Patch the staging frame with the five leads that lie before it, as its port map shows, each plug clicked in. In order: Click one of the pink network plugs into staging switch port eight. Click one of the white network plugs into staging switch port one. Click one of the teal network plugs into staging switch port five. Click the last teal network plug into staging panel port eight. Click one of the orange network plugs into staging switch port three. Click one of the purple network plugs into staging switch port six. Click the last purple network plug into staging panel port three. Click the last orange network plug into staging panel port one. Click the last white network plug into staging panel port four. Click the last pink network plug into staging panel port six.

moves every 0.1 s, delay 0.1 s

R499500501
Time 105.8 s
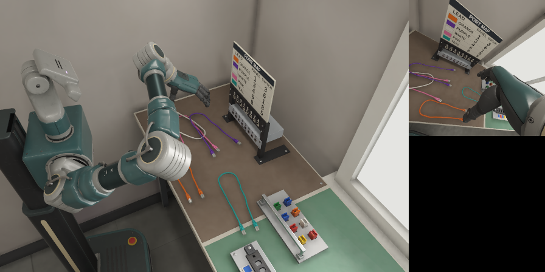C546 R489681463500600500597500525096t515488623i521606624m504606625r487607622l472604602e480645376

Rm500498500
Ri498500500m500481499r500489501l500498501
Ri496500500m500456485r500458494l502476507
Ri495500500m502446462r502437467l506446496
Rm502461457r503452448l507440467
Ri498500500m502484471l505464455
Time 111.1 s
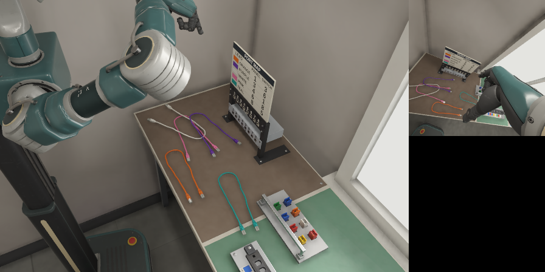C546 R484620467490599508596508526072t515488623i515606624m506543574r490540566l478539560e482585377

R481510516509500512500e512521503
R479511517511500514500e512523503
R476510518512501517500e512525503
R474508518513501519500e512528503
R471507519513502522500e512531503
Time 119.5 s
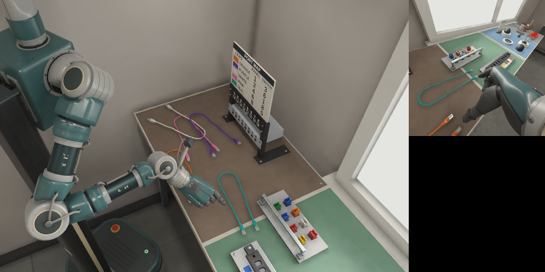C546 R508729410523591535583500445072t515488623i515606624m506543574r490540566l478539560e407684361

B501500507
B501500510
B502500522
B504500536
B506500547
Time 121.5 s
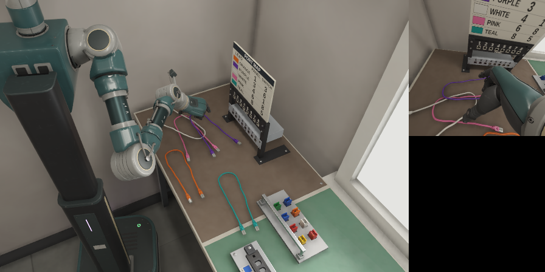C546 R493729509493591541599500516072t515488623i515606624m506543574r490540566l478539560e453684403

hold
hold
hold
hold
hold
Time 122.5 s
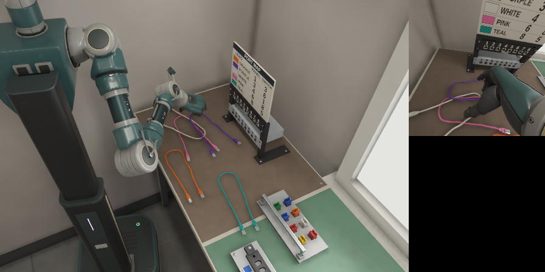C546 R492731514493591541599500515056t515498625i515594626m506543574r490540566l478539560e453686408

R504512511498506499500t500509492i500492489e516506515
R505512511499506500500t500512485i500488483e519504515
R504513512499505500500t501510486i501490486e512509517
R503513512498505500500t501510490i501490493e504513518
R503512512498505499500t501510495i501490498e500514519
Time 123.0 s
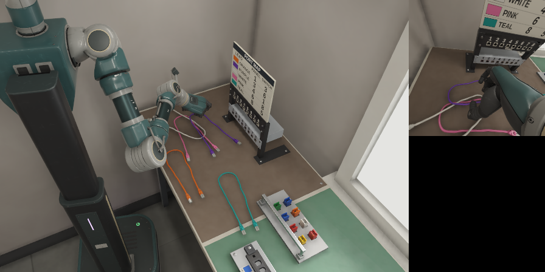C546 R495738519497592539600500506030t516515609i516577609m506543574r490540566l478539560e459691416

R504512511498506499500t501507498i501495499
R504512511498506500500t500503500i501495500
R504512512498506500500
R504512512499505500500
R503513511499505500500t501503500
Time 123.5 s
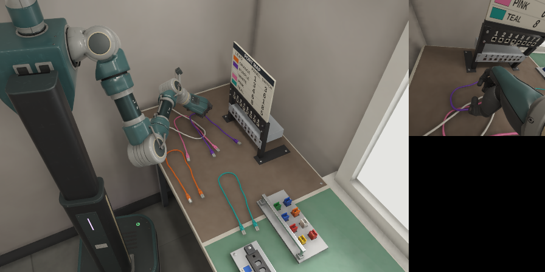C546 R498745525502593536600500495017t517523607i518567608m506543574r490540566l478539560e457698426

R503513511498505500500
R503513510498505500500t500502500
R503514510499504500500t499501499i500496499m500500499r500500499l501500499
R502514507499503500500t500501500i499500500m500500501r500501500l501500500e501504512
R500514505i500501500m500500501e501503509
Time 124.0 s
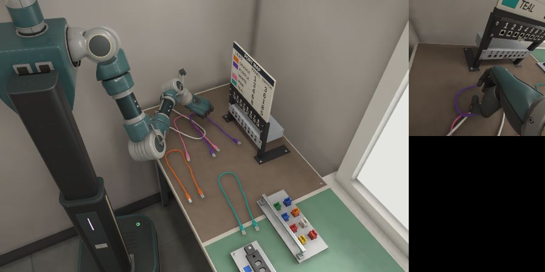C546 R501752530504594534599500487012t517527606i518565608m506543574r490540566l479539559e456703435

R500513503e500502506
R499511502e499502504
R499507501e500501502
R499505500
R499503500
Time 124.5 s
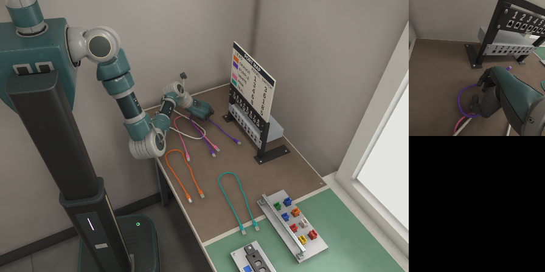C546 R501758532505594533599500486013t517527607i518567608m506543575r490541566l479539560e455704438

R499502500
hold
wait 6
R500499499
R500499498
hold
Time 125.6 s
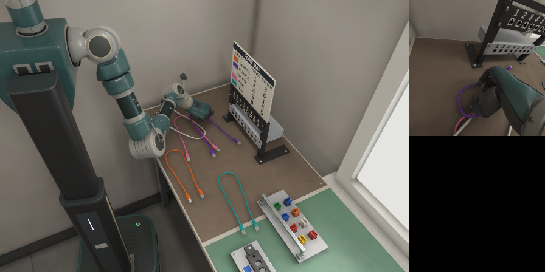C546 R501758532505594533599500486013t517527607i518567608m506543575r490541566l479539560e455704438

hold
hold
R499501500t500505500i500495500
R499503501500499501500
R498505501499499502500i500495500
R499505500499498502500i501495500
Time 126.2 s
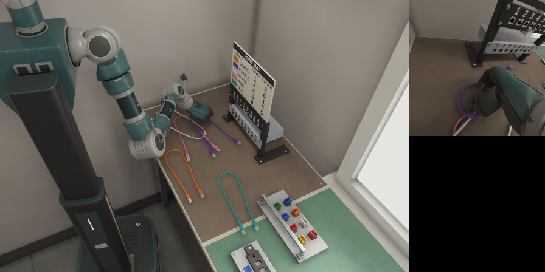C546 R501759532503594533599501487007t517531607i518563608m506543575r490541566l479539560e455704438

R499505500499498502500t500501500i501495500
R499505500499498502500t500502500
R499505500t500503500
R499505500500499501500t500503500
R498505500t500502498i500496498m500500499r500500499l500500499
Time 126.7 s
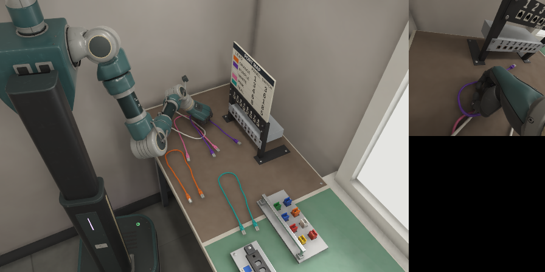C546 R501762532500595532599504489001t517535607i519557608m506543575r490541566l479539560e456704439

R499505500t500500499i499500500m500501500r500499500
R499506499t500501499i500498499
R499506499t500501501i500501501
R499505500l500500501
R499505500
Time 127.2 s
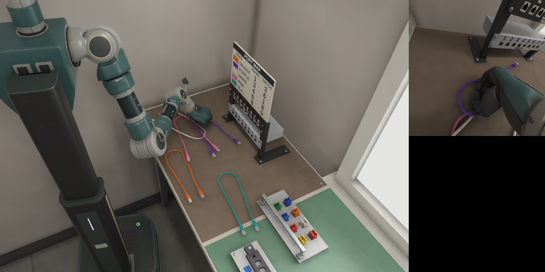C546 R501765532499595532599505490000t517537606i519556608m506544574r490540566l479539559e456705439

R499505500
R499505500m500499500
R499499500
Ri499501501
hold
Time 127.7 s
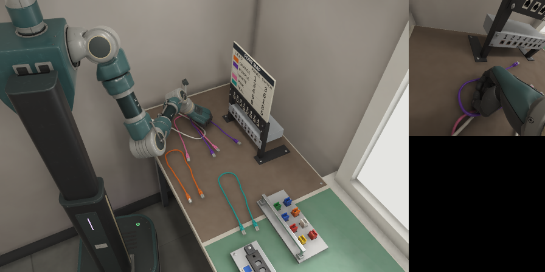C546 R501766532499595532599505490000t518537607i519557608m506543574r490540566l479539560e455705440

hold
Ri500501500
hold
R498500501
R496499506501498500500
R494499513502495500500
R492499520503492499500
R490499525504491499500
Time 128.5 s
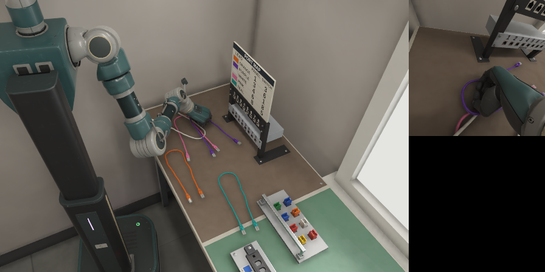C546 R499766535497594533600505494000t518537607i519557608m506543574r490540566l479539560e456705442

R491499527505491499500
R494499528505491499500e509500514
R496500529505491498500e511500515
R499499529506492498500
R501500529505493499500
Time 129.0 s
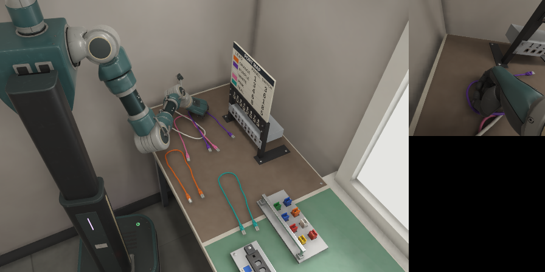C546 R496766549494592539600502509000t517537607i519557608m506543574r490540566l479539560e459706447

R505500528505493500500
R510500527504495500500
R515499524503496499500
R518499521502498500500
R521499519502499500500e516493521
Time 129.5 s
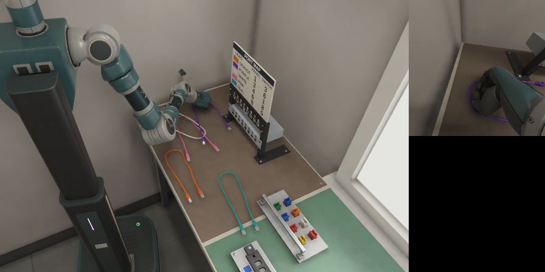C546 R500766564490589545598500520000t517537607i519557608m506543574r490540566l479539560e463706457

R523499518
R523499517
R523500516501500500500
R523499516
R523499516
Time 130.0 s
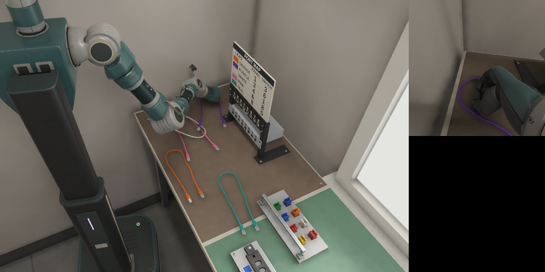C546 R511766573490588547598500521000t517537607i519557608m506543574r490540566l479539560e469703468

R523499517501500500500r500501500
R522499516
R520499514
R516499511501500500500
R512499507r499500500
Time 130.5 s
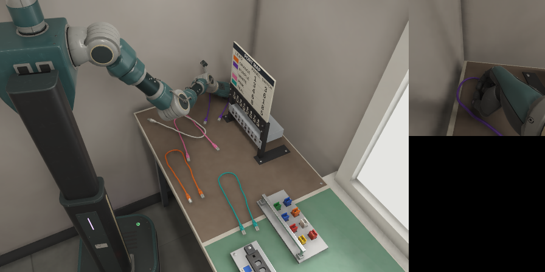C546 R523766582489587548598500521000t517537607i519557608m506543574r490540566l479539560e474698481

hold
R501499500
hold
hold
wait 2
R498498499r501500500
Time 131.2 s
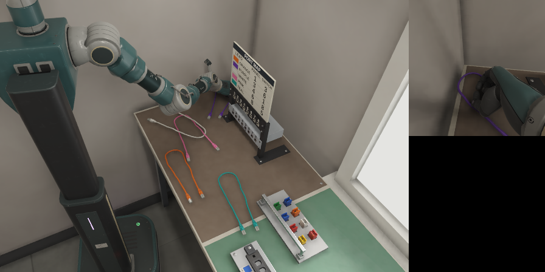C546 R527767585489587549598500521000t517537607i519557608m506543574r490540566l479539560e475697484

hold
hold
hold
R498490496t500498500i500501500e507497493
R496480493t500494500i499506500
R489473487500498500500
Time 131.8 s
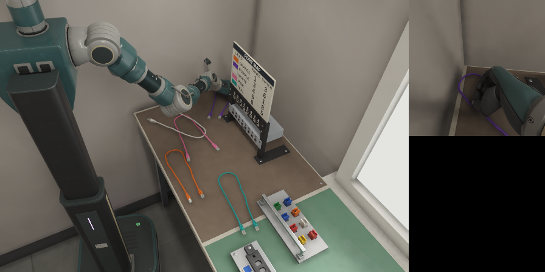C546 R526764584489587549598500521000t517536607i519558608m506543574r491540566l479539560e475697483

R479473482501495501500
R466480476501491501500
R457488473501488501500
R453493471501487500500e502497457
R452493472502487501500e502495460
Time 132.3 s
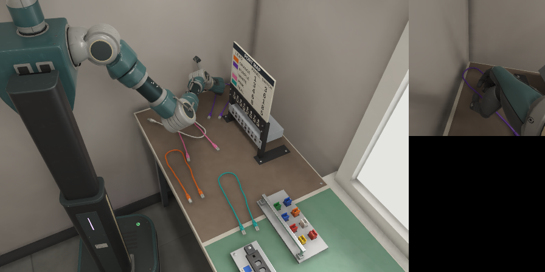C546 R511754573482586548594500534007t517531607i518563608m506543574r491540566l479539560e479697464

R452494472502487501500e501494462
R453495472502487501500e501492465
R452499472501486501500
R452502474501484501500
R453505475501483501500
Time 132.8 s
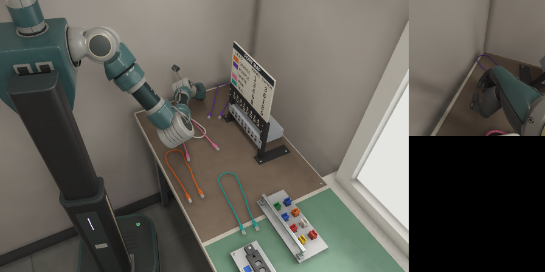C546 R485752559471585544583500556007t517531607i518563608m506543574r491540566l479539560e478694444

R456508477501484501500
R462510481501487501500
R470511486501489501500
R482512493
R493512499
